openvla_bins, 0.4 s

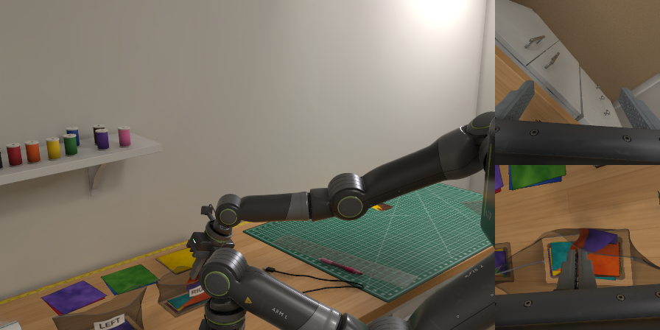R -135 284 1437, -44 82 36, 76 13 64, 2. L -32 375 952, 3 96 29, -13 29 -95, 110. Camera 1648, -3 -96 -29

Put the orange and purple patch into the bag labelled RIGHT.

129 128 128 128 128 128 44 128 128 128 128 128 128 255
